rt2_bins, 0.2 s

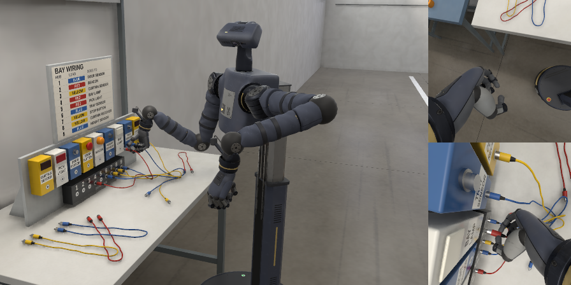R 496 -348 143, 75 19 -63, -49 -48 -73, 3, tips 18 33 107, 18 57 108, 7 46 62, -10 44 55, -22 42 50. L 310 491 209, -50 -21 -84, -84 -12 53, 11, tips 17 -29 107, 18 -65 107, 7 -44 74, -10 -41 66, -21 -39 59. Base. Camera 797 1677 803, -33 -90 -29, -94 34 2

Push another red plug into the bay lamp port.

0 130 126 128 128 128 128 255 128 128 128 128 128 128 128 128 128 128 128 128 128 128 128 128 128 128 128 128 128 227 128 128 128 128 128 128 128 128 128 128 128 128 128 128 128 128 128 128
